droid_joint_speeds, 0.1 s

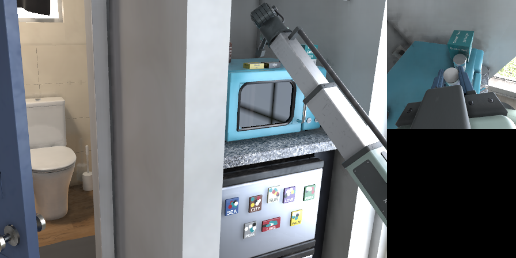R joints -12 132 193 193 -57 -102 48, 775 -32 1472, 36 -76 -54, -91 -42 0, 34. Camera -403 955 1592, 85 -45 -27, -46 -89 2

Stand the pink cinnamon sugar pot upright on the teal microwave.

[0.02, 0.05, -0.019, -0.018, 0.31, 0.29, -0.28, 1.00]
